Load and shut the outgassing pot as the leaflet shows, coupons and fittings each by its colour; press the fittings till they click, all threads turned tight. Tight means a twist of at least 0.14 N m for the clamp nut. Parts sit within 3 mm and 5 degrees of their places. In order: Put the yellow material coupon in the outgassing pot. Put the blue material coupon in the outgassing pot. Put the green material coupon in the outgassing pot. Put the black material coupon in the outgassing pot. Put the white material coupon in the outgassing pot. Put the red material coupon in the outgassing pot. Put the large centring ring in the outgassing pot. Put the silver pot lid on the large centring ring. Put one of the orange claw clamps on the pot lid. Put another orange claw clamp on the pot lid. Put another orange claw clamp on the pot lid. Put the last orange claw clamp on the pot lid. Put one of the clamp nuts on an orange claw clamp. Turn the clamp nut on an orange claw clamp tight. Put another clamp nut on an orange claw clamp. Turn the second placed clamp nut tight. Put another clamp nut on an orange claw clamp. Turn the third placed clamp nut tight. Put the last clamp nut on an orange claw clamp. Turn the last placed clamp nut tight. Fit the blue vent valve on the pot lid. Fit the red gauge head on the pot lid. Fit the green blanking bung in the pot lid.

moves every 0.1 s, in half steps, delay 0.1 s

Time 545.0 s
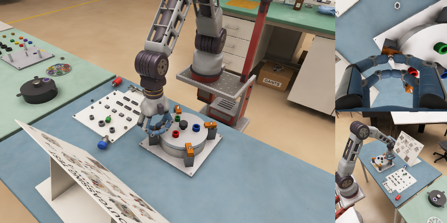C540 R495647393505599489589500546008t518488630i518512631m482505630r482494629e527528466

R484502499500602500500t500504498i500492496m500494497r500505497
R483502501500604500500t500505497i500490495m500493495r500507496
R484502505500604500500t500506497i500489494m500492495r500508495
R485502508500606500500t500507496i500488493m500491494r500509494
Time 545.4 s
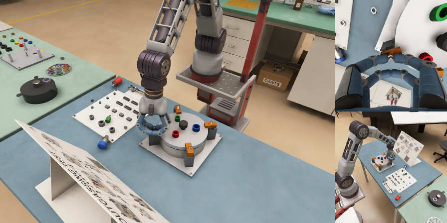C540 R491647393497599489597500477008t518488630i518512631m482505630r482494630e527527466

R486502510499606502500t500508495i500486492m500489493r500511493
R489502513499606502500r500510494
R491502516500606500500
R495502517500608500500
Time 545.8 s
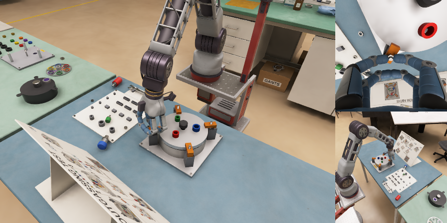C540 R488647395489599494552501415008t518488630i518512631m482505629r482494629e528527465

R498502518500610500500
R503502518500614500500
R507502517502616501500
R510502516502616501500
